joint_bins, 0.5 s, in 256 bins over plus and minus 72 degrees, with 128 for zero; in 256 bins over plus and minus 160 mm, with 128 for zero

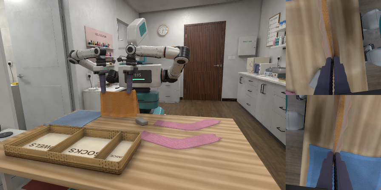R joints 142 51 -110 124 -51 92 -18, 310 -201 961, -1 0 -100, 100 -9 -1, 4. L joints 117 16 -83 105 -61 90 -3, 326 -19 961, -2 -12 -99, -100 9 1, 4. Torso joints 213. Base. Camera 1335 280 1137, -96 -20 -19, -20 98 -3

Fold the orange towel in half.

120 126 125 122 119 124 123 0 123 127 124 122 122 127 121 0 128 128 128 128
